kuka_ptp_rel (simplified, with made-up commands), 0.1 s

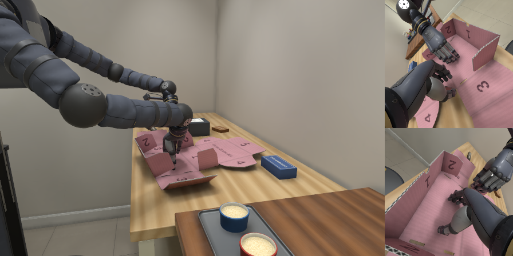R joints 47 26 -66 71 88 -62 -68, 514 -63 16, 0 1 -100, -11 99 1, 79, tips 15 0 124, 21 92 125, 4 96 125, -13 95 122, -28 96 106. L joints 57 33 -76 77 93 -53 -58, 550 94 64, 7 1 -100, -4 100 1, 30, tips 15 -24 124, 21 -69 125, 4 -69 126, -12 -70 122, -28 -71 109. Torso joints 816. Base. Camera 410 -903 357, 21 95 -25, 98 -22 0

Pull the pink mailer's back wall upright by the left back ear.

R: GRIP(75.6)
R: SET_thumb({thumb_x 0.0, thumb_y -1.0, thumb_z 0.0})
R: SET_index({index_x 0.1, index_y 1.9, index_z -0.2})
L: PTP_REL {A1 0.63, A2 -1.09, A3 0.32, A4 -2.60, A5 1.02, A6 -0.84, A7 -1.65}
L: GRIP(30.3)
